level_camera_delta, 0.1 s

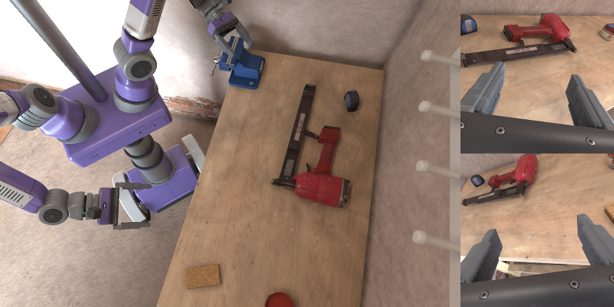R -298 825 210, 89 45 11, -1 25 -97, 94. L -27 833 764, 60 38 -71, -73 -11 -68, 77. Camera 1084, -7 91 40, 100 8 0

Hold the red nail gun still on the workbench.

R544501516496503499500 L530500466514511496500
